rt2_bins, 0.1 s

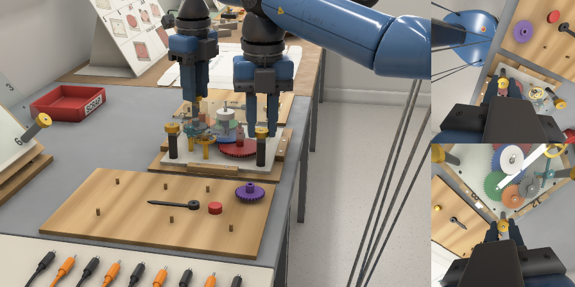R 486 -82 85, 0 0 -100, 48 88 0, 25. L 327 79 84, 0 0 -100, 97 24 0, 23. Base. Camera 205 939 440, 21 -89 -40, -97 -22 -1

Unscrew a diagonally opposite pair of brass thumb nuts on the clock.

0 128 128 128 128 128 167 255 128 128 128 128 128 167 255 128 128 128
